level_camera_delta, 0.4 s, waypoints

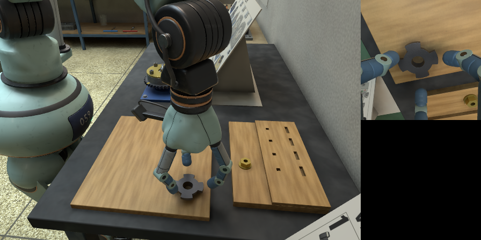R 9 336 315, -1 100 1, 78 0 62, 62, tips 0 -39 147, 34 20 147, -33 19 147. Base. Camera 1246, -2 57 82, 100 3 0

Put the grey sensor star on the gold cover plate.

R499513500500500500501t500500500i500500500m500500500 B500500500
